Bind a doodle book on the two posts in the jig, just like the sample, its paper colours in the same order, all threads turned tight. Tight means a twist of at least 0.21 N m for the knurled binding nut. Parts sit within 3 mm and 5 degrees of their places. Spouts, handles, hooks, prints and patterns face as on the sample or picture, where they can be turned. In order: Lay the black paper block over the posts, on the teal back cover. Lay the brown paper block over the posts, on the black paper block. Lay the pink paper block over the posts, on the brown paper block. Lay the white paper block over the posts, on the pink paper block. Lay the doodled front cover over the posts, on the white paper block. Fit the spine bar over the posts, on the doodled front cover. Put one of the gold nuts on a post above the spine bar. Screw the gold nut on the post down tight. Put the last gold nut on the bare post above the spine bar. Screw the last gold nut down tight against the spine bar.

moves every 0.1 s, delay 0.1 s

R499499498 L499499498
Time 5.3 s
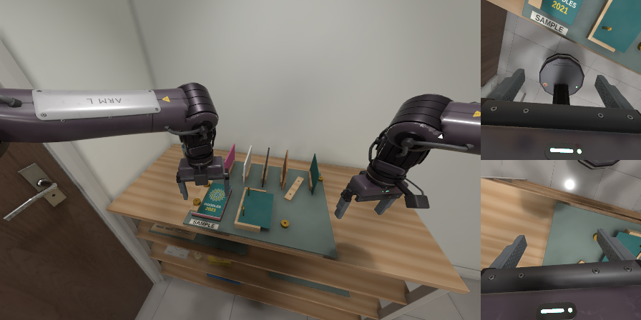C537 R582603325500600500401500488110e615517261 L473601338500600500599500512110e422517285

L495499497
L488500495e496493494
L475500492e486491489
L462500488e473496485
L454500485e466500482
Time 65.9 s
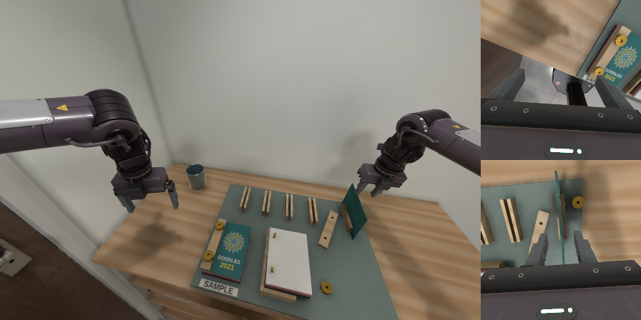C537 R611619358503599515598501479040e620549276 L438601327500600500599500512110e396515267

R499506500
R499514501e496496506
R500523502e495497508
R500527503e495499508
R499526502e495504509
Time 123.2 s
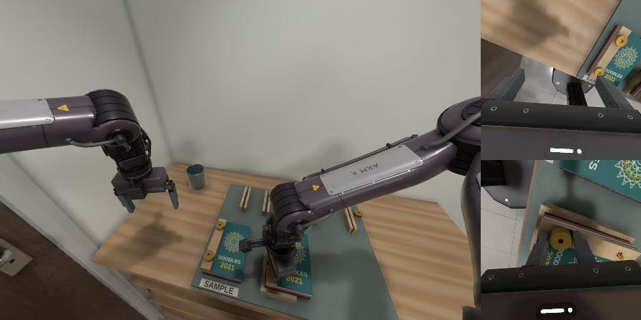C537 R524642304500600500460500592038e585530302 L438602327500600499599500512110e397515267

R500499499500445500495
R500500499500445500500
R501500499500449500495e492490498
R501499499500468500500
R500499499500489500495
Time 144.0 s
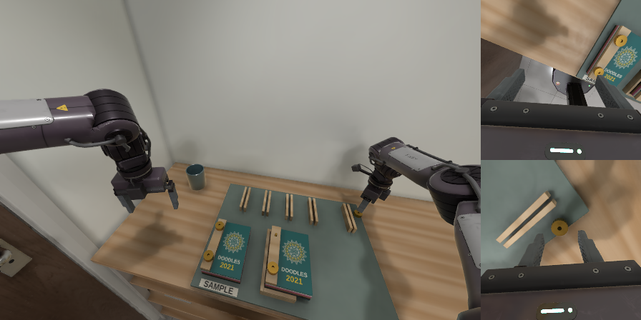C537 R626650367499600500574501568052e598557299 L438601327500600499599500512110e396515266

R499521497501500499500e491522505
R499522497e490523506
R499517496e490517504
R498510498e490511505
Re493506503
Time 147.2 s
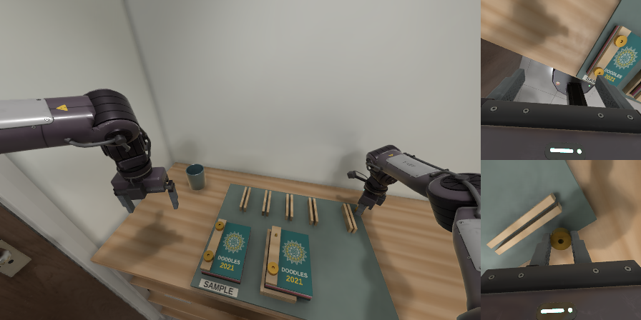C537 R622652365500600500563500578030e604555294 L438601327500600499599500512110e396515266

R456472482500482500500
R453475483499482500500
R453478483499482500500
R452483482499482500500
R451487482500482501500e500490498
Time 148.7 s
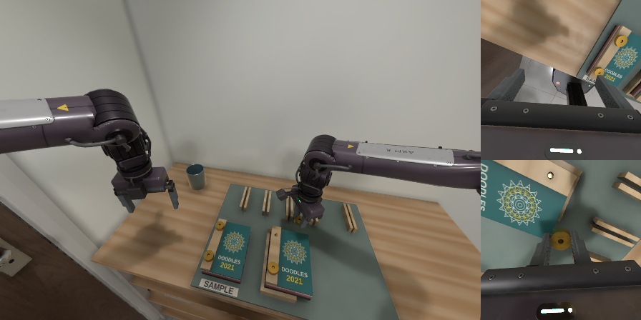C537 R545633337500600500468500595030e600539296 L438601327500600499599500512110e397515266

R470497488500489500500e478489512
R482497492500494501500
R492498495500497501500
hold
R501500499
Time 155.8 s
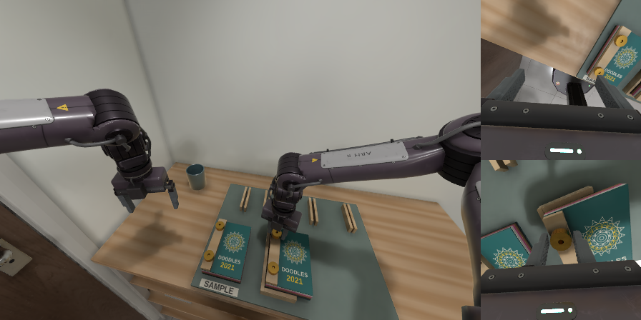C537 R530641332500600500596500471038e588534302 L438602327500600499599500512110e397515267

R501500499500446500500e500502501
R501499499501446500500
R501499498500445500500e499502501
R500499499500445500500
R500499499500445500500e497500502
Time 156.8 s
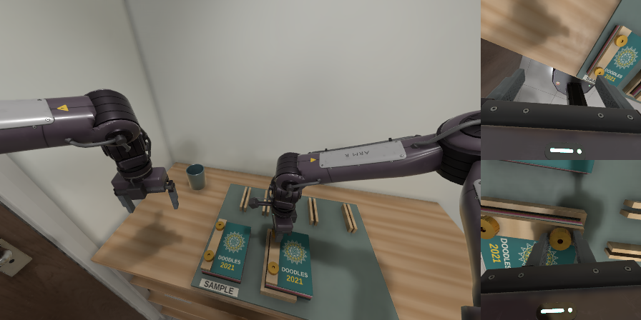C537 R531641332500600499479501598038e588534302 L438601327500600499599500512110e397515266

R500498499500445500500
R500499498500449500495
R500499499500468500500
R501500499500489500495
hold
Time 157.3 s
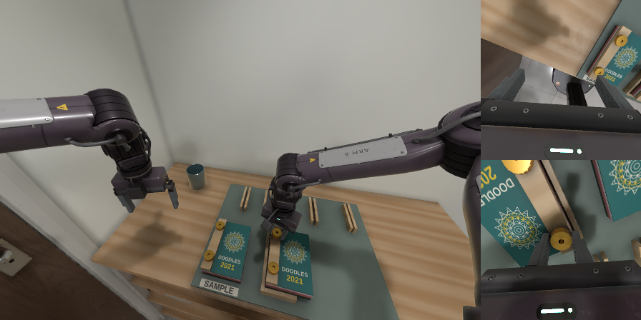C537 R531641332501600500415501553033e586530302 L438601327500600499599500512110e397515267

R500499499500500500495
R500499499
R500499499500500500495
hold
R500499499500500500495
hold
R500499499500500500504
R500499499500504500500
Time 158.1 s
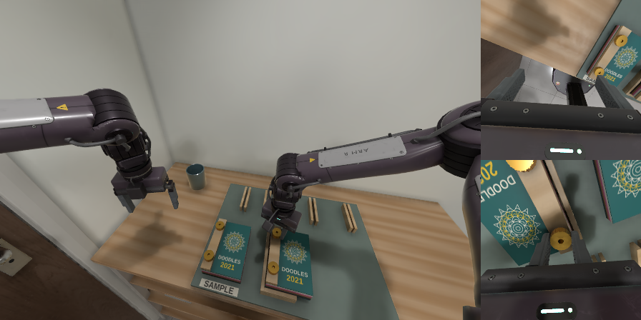C537 R531641332501600500415501553031e585530302 L438601327500600499599500512110e397515266

R500499499500523500500
R500499499500543500500
R500499499500552500500
R500499499500554500500e504510502
R500499499500555500500
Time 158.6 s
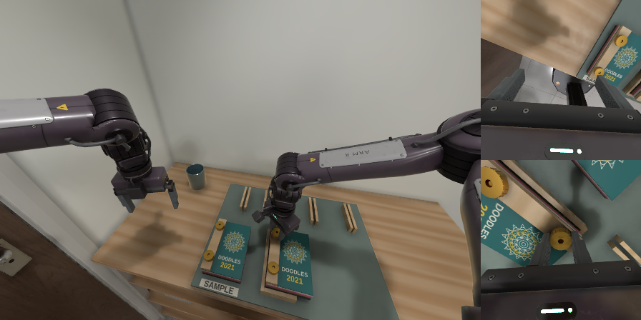C537 R531641332501600499463501593031e588535302 L438601327500600499599500512110e397515266

R500499499500555500500
R500499499500554500500
R500499499500554500500e503509501
R500499499500555500500
R500499499500555500500
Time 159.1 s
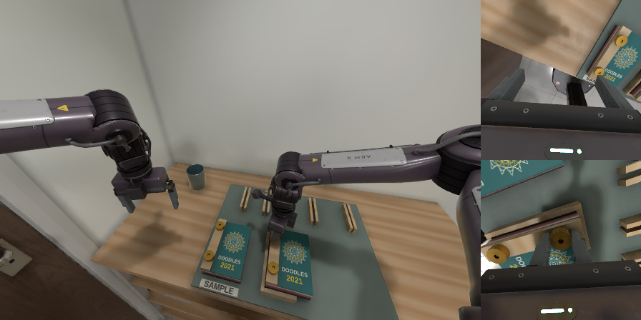C537 R531641331500600499561501579031e591541302 L438602327500600499599500512110e397515267

R500499499500554500500
R500499499500554500500e501509501
R500499499500554500500
R500499499500554500500
R500499499500554500500e498499501
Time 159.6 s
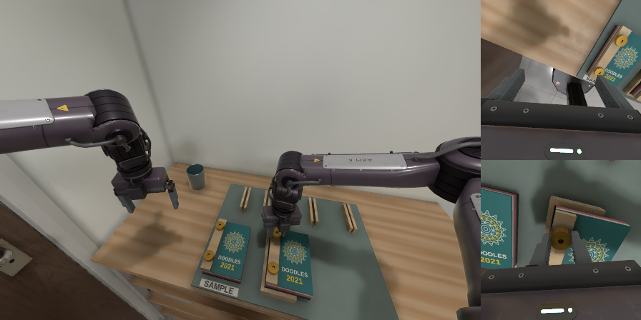C537 R531641331500600500599500489031e593546302 L438602327500600499599500512110e397515267

R500499499500555500500e497495501
R500499499500555500500
R501499499500554500500e498499501
R501499499500554500500
R501499499500554500500e499503501
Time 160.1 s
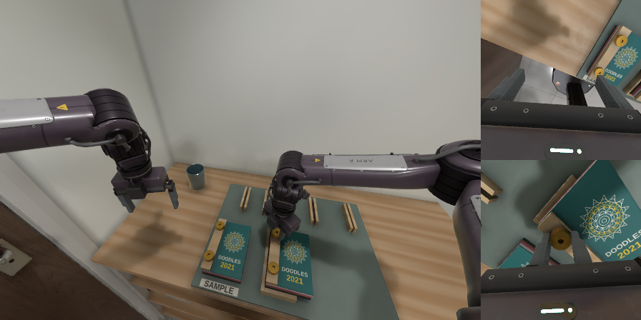C537 R530641331500600500542500409031e593546302 L438601327500600499599500512110e397515266

R501499499500555500500e498497501
R501499499500555500500e498497501
R501499499500554500500
R500499499500554500500e496499502
R500499499500555500500
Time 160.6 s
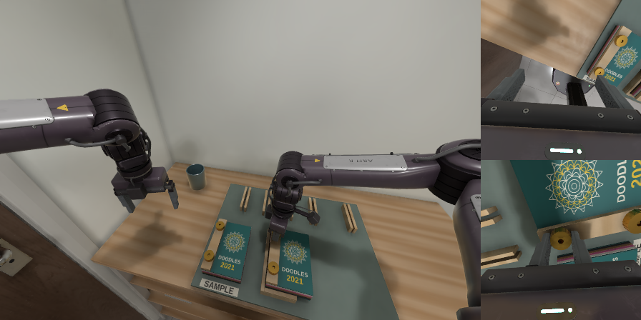C537 R531641332500600500444500417031e593545302 L438601327500600499599500512110e397515266

R500499499500554500510e500502501
R500499499500554500507
R500499499500550500500
R500499499500532501500
hold
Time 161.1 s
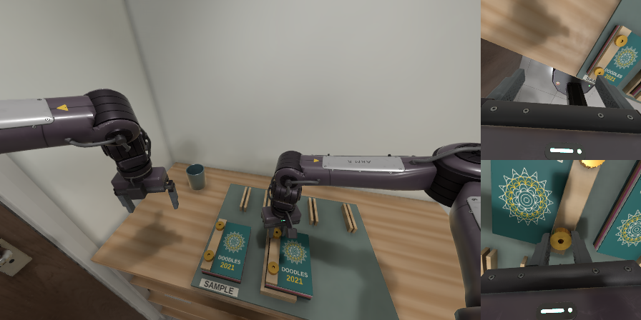C537 R530641332500600500400500499031e594548302 L438601327500600499599500512110e397515266

hold
hold
hold
hold
R501499498500477500500e497494501
R501499498500454500500
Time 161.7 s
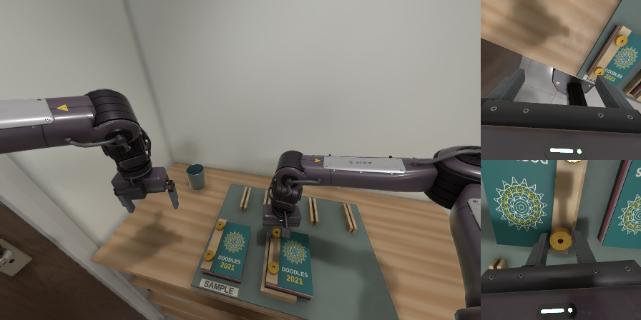C537 R531641332500600500401500489038e594547302 L438601327500600499599500512110e397515266

R500499499501446500500
R500500499501445500500e493491502
R500500499500445499500
R500499499500445499500
R500499499500445500500e495491501
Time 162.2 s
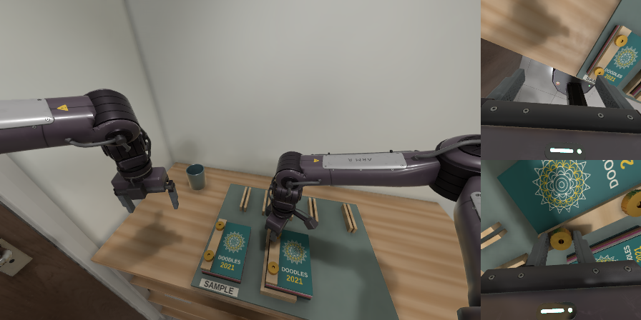C537 R531641332500600500458500409038e592543302 L438602327500600499599500512110e397515267

R500499498500445500500
R500499498500445500500
R500500499500445500500e494490501
R500499499501445500500
R500499499501445500500
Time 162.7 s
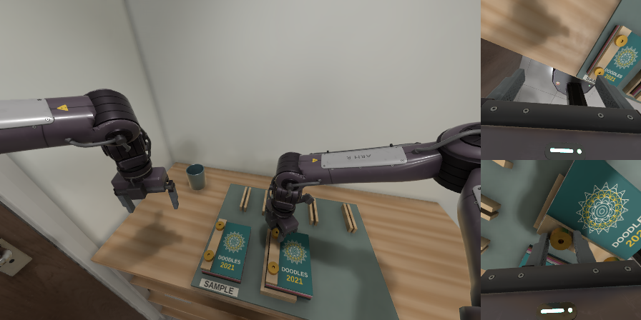C537 R530641332500600500557500418038e590537302 L438601327500600499599500512110e397515266

R500499499500445500500e493490501
R501499499500445500500e496496501
R501499499500445500500
R500500498500445500500e499502501
R500499499500445500500
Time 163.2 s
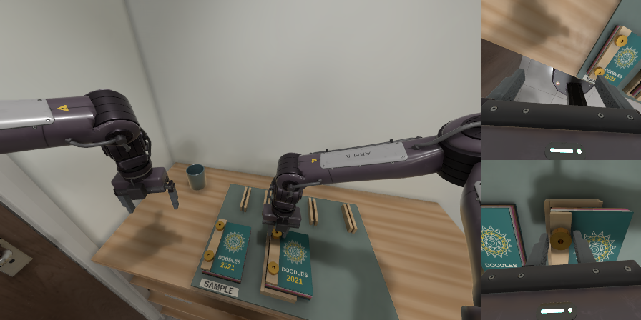C537 R530641332500600500600500508038e588535302 L438602327500600499599500512110e397515267

R501500499500445500500e498499501
R500499499500445500500e499504502
R500499498500445500500
R500499499500445500500e499501501
R500499499500445500500
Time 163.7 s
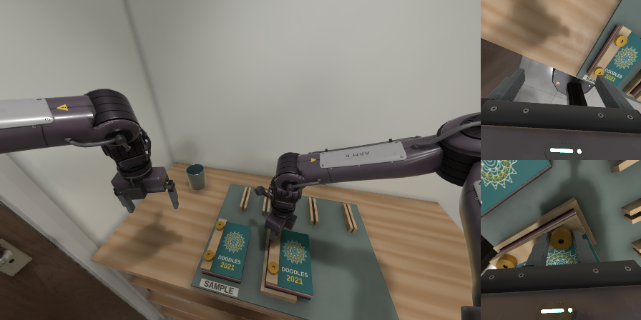C537 R530641331500600499543500590038e588535302 L438601327500600499599500512110e397515266

R501500499500446500500e499501501
R500500499500445500500
R500500499500445500500
R500499499500445500495
R500499498500445500500
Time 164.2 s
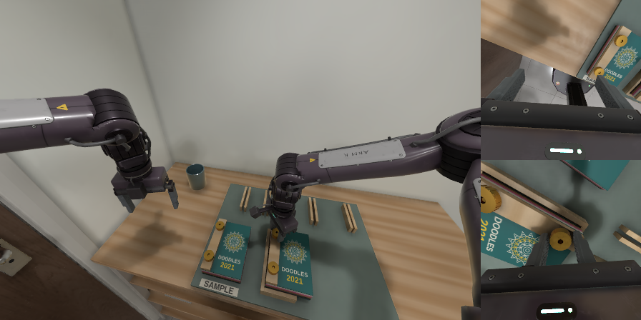C537 R530641332501600500444501583038e586532302 L438601327500600499599500512110e397515266

R500499499500449500495
R501499499500468500500
R501499499500489500495
hold
R500500499500500500495
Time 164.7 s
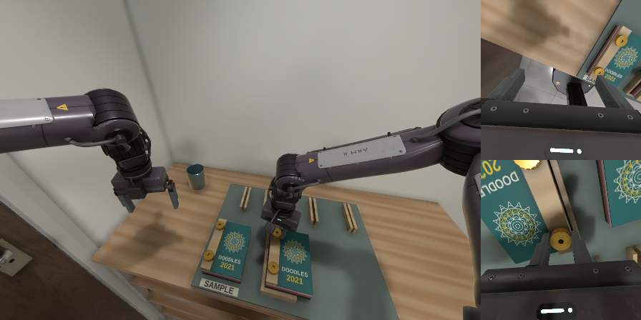C537 R530641332501600500411501546030e585529302 L438601327500600499599500512110e397515267

hold
R500500499500500501495
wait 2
R500500499500523500504
R500500499500547500500
R501500499500555500500
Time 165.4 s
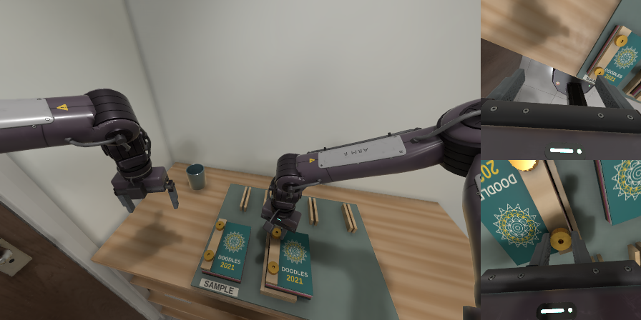C537 R530641332500600500425501566030e586532302 L438601327500600499599500512110e397515267

R501500499500555500500
R501500499500555500500
R500500499500555500500
R500500499500555500500e502509502
R500500499500555500500
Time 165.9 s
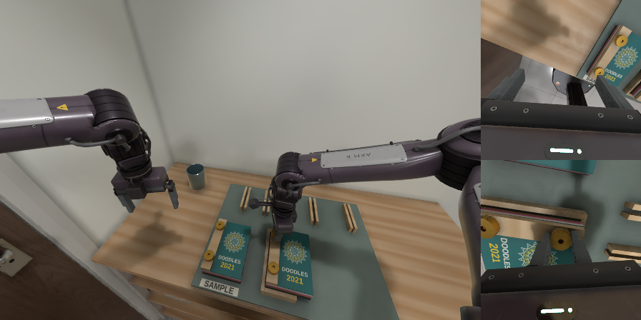C537 R530641332500600500519500598030e590538302 L438601327500600499599500512110e397515267

R500500499500555500500
R500500499500555500500
R500500499500555500500e502509501
R500500499500555500500
R500500499500555500500
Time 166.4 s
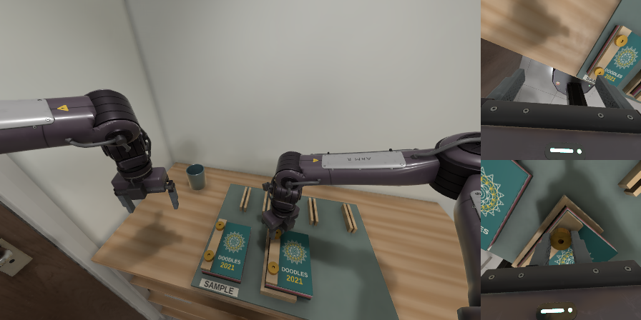C537 R530641332500600500594500533030e592544303 L438602327500600499599500512110e397515267

R500500499500555500500
R500500499500555500500e499501501
R500500499500555500500e498496501
R500500499500554500500
R500500499500555500500e499501501
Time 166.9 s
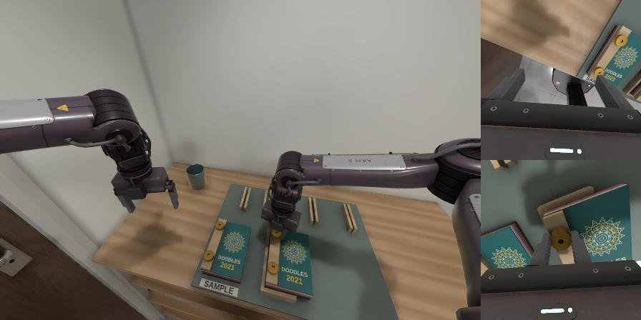C537 R531641332500600500576500436030e593546302 L438602327500600499599500512110e397515267

R500500499500555500500e498497501
R500500499500555500500
R500500499500555500500e499501501
R500500499500555500500e498497501
R500500499500555500500
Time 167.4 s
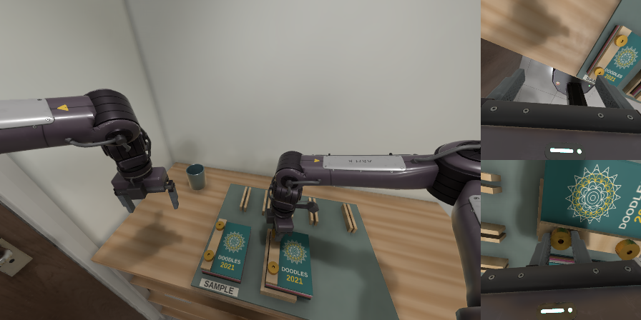C537 R530641332500600500483500401030e593545303 L438601327500600499599500512110e397515267

R500500499500555500500e499499501
R500500499500555500500e499498501
R500500499500555500510
R500500499500555500507e501508501
R500499499500551500500
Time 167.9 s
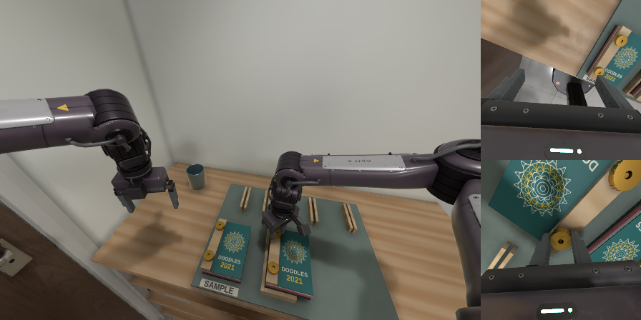C537 R530641332500600500406500465030e593547303 L438601327500600499599500512110e397515267

R500499499500532500500
hold
hold
hold
hold
hold
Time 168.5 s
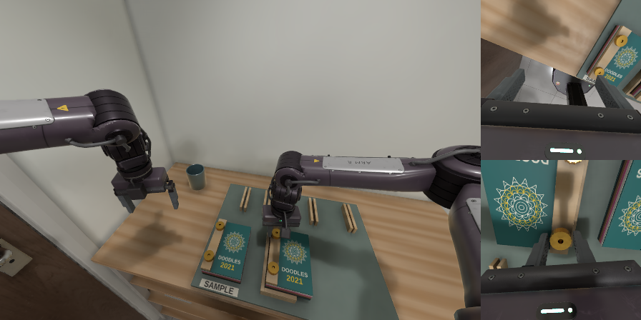C537 R530641331500600500400500502037e593548302 L438602327500600499599500512110e397515267

R501500499500477500500
R500500499501454500500e496491501
R500499499501446500500
R500499499500445500500
R500499498500445500500e496493501
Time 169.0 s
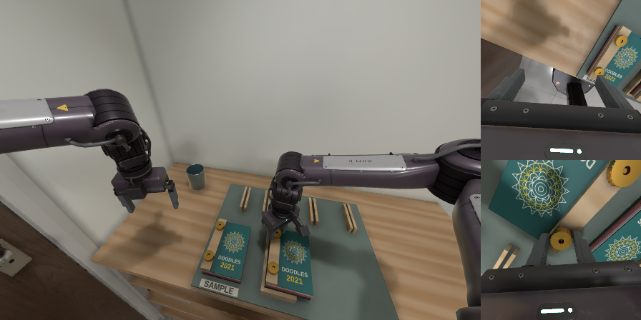C537 R531641332500600500426500433037e593545302 L438601327500600499599500512110e397515267

R500499499500445500500
R500500499500445500500e495489501
R500500499500445500500
R500499499500445500500
R500499499500445500500e494490501
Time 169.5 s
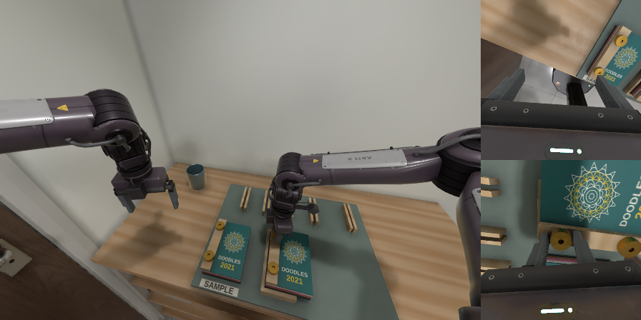C537 R530641332500600500520500402037e591540302 L438602327500600499599500512110e397515266

R500499499501445500500
R500499498501445500500
R500499498500445500500e492490501
R500500499500445500500e496496501
R501499499500446500500
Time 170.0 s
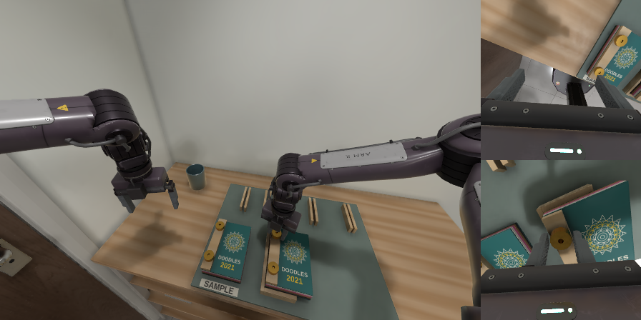C537 R530641332500600500595500468037e588535302 L438601327500600499599500512110e397515267

R501499499500445500500e499501501
R500499499501445500500
R500500499501445500500e498499501
R500499499500445500500e499503502
R501499498500445500500
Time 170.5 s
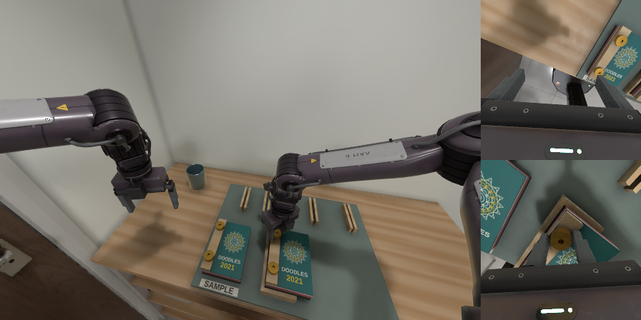C537 R530641332500600500576500565037e588535302 L438601327500600499599500512110e397515267

R500500499500445500500e499502501
R500500499500445500500
R500499499500445500500e499501501
R500499499500445500500
R501500498500445500500
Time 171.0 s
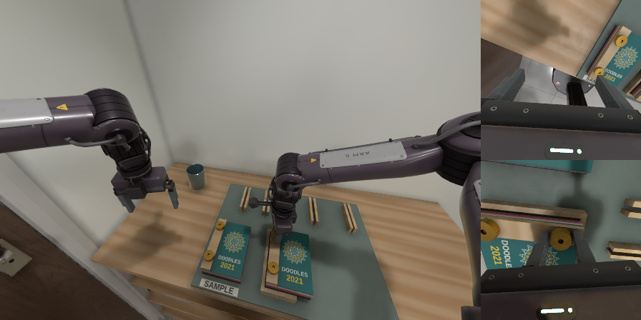C537 R530641331500600500482501598037e588534302 L438601327500600499599500512110e397515266

R500499499500445500495
R500499499500445500500
R500499499500449500495
R500500499500468500495
R501499499
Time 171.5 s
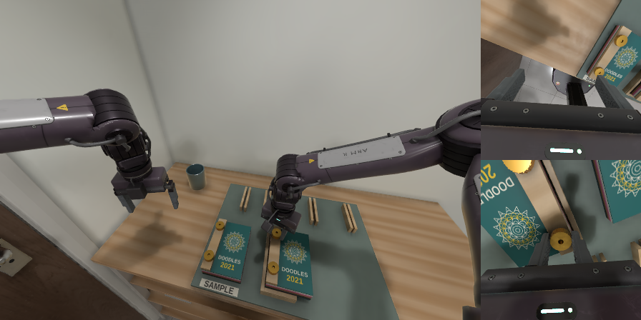C537 R530641332501600500412501547032e585529302 L438601327500600499599500512110e397515267

hold
R500499499500500500495
R500500499500500500495
hold
R500500499500501500495
hold
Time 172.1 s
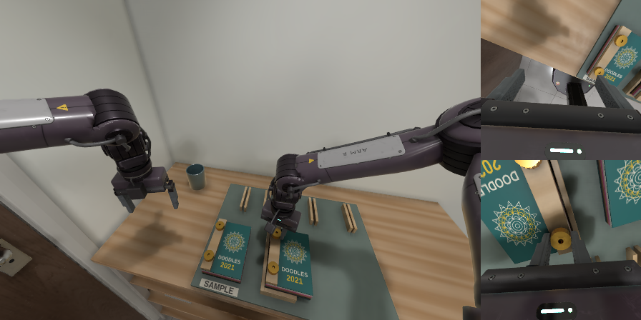C537 R531641332501600500411501546030e584529302 L438601327500600499599500512110e397515267

R500500499500500500504
hold
R500500499500512500500
R500500499500534500500
R500500499500550500500
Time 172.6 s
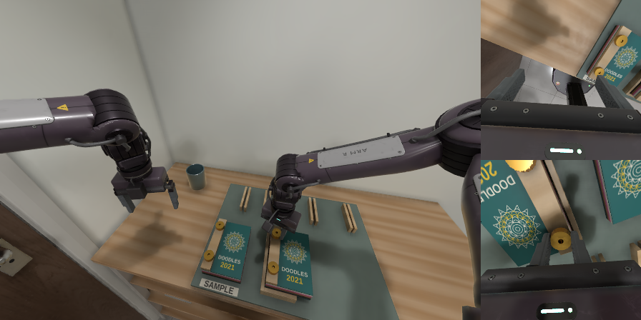C537 R531641332501600500425501566029e586531302 L438601327500600499599500512110e397515267

R500500499500555500500
R500500499500555500500
R500500499500555500500
R500500499501555500500e504510501
R500500499501555500500
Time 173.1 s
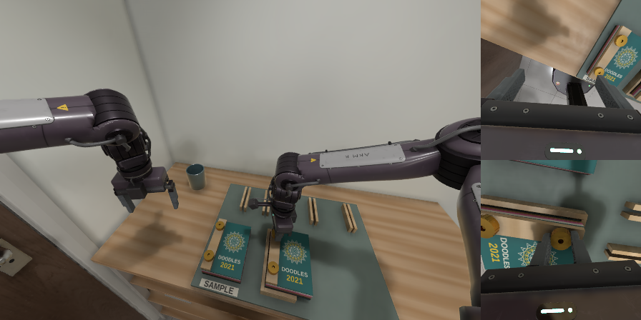C537 R530641332500600499518500598029e589537303 L438601327500600499599500512110e397515267

R500500499500555500500
R500500499500555500500
R500500499500555500500e503509501
R500500499500554500500
R500500499500555500500
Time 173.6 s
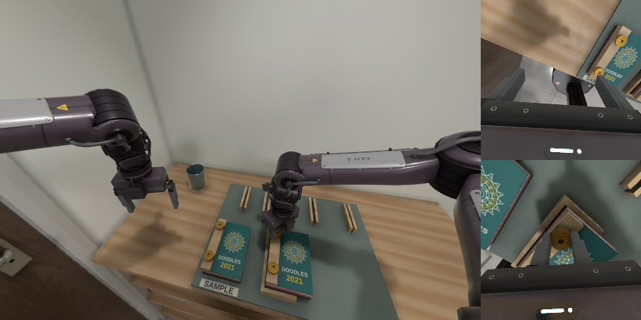C537 R530642332500600499594500534029e592543303 L438601327500600499599500512110e397515267

R500500499500555500500
R500500499500555500500e500506501
R500500499500555500500e497496501
R500500499500555500500
R500499499500555500500e499505501
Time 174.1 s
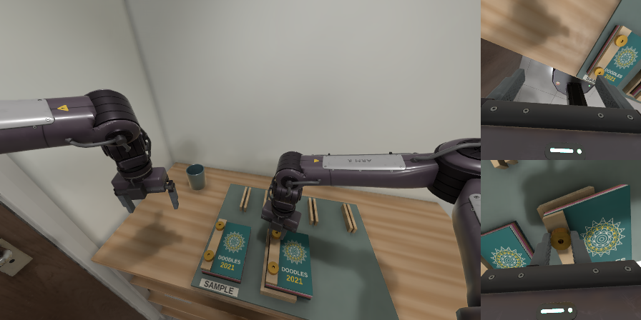C537 R530641332500600500577500436029e593545303 L438601327500600499599500512110e397515267

R500499499500555500500e498499501
R500499499500555500500
R500499499500554500500e499503501
R500500499500555500500e498496501
R500500499500555500500
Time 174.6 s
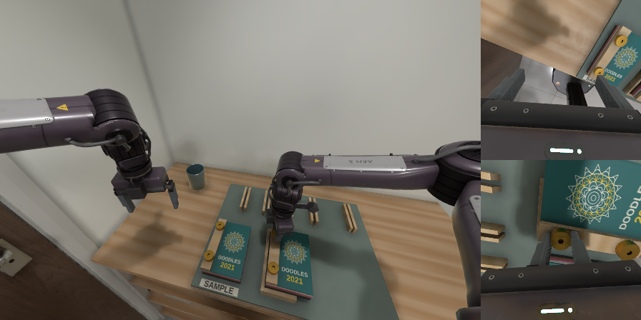C537 R530642332500600500484500401029e593545302 L438601327500600499599500512110e397515267

R500500499500555500500e497504502
R500500499500555500500e496499502
R500500499500555500500
R500500499500555500510e500504501
R500499499500555500509
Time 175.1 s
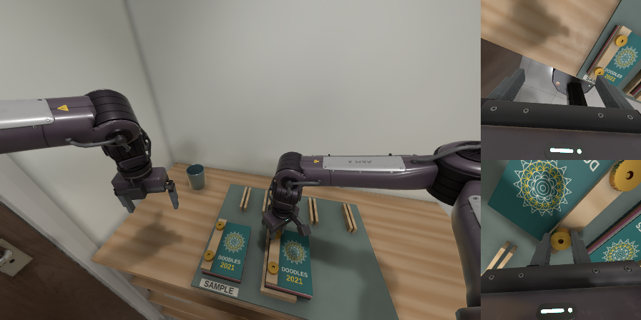C537 R530642332500600500407500464029e593547302 L438602327500600499599500512110e397515267

R500499499500543500500
R501499499500521500500
hold
hold
R500500498
hold
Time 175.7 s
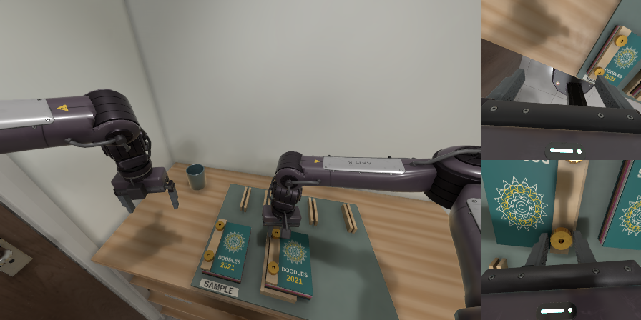C537 R531642332500600500400500502038e594549302 L438602327500600499599500512110e397515267

hold
R500499499
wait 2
R500499499500477500500
R500499499500454500500e497492501
R500500499500445500500
R500499499500445500500e496490501
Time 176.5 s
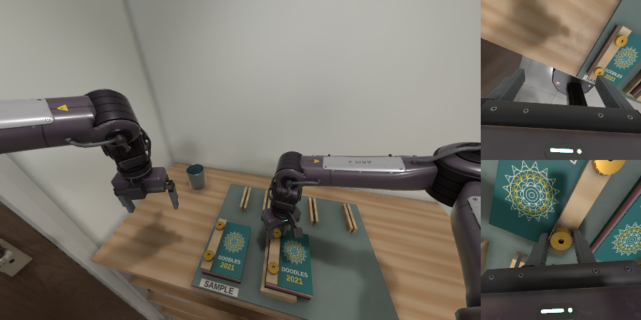C537 R531642332500600500414500449038e593546302 L438601327500600499599500512110e397515266

R500499498500445500500
R500499499501445500500
R500500499501445500500e495491501
R500499499500445500500
R500499498500445500500e493489501
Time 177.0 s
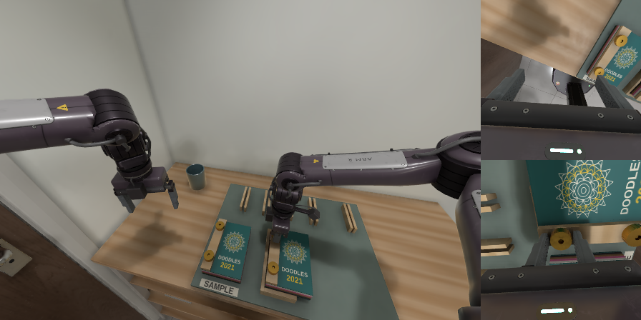C537 R530642332500600500500500400038e591541302 L438601327500600499599500512110e397515266

R500500499500445500500
R500499499500445500500
R501499499501445500500e492489501
R501499499501445500500
R500499498500445500500e496500502
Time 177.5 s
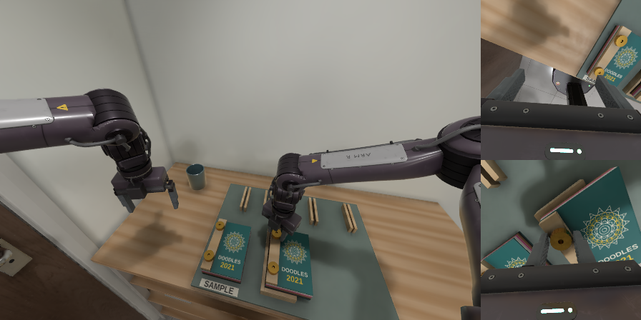C537 R531642332500600500586500449038e588535302 L438601327500600499599500512110e397515266

R500500498500445500500
R500500499500445500500e498503502
R500499499501445500500
R501499499500445500500e499501501
R500499499500445500500
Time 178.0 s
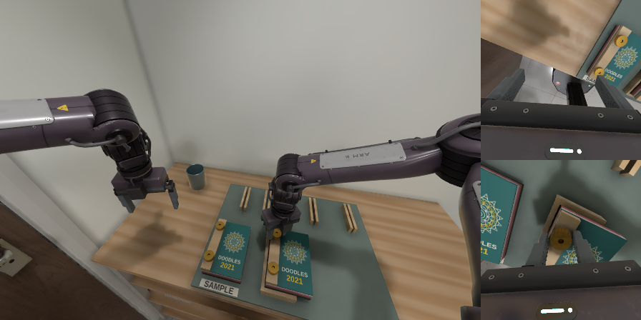C537 R531642331500600500587500549038e588535302 L438602327500600499599500512110e397515266

R500500499500445500500e496500502
R500499499500445500500e500503501
R501499499500445500500
R501500499500445500500e500502501
R500499499500445500500
